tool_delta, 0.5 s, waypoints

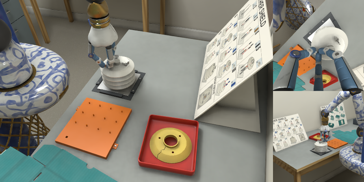R -127 510 673, 0 100 0, 100 0 -3, 6, tips 0 -17 147, 9 3 146, -6 4 145. Base. Camera 614, -4 69 72, 100 6 0

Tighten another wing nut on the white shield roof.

R501500501500500638494t500509496i490495495m507496496 B500500500
